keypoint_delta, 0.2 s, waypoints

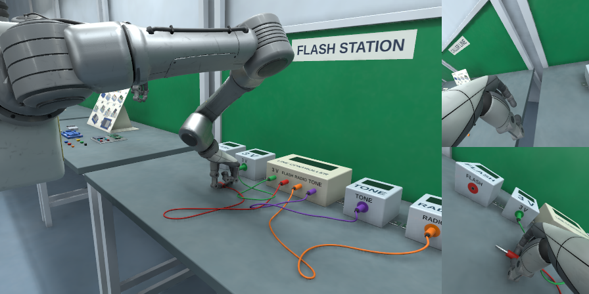R 8 375 923, -3 100 4, 87 0 50, 0, tips 18 40 121, 19 63 122, 7 47 76, -11 44 69. L -306 123 1179, 5 100 -2, -16 -1 -99, 9, tips 17 -33 122, 18 -69 124, 7 -47 80, -11 -43 71. Base. Camera 376, 0 25 97, 100 0 0

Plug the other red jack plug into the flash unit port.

R500498500500500501500500500t505534480i508468477m500500497r500500497 L500500500499500495500500504t501500500i500500500m500500500r500500500
